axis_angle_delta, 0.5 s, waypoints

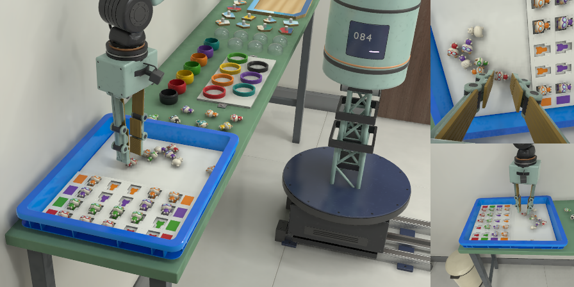R 969 -472 56, 1 -1 -100, 96 -27 1, 37. Camera 2162 66 847, -83 -23 -51, -28 96 3

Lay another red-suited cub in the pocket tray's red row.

position: -0.3 0.1 0.2; rotation: 0.03 -0.19 -0.98 47.1; gripper: 3.1
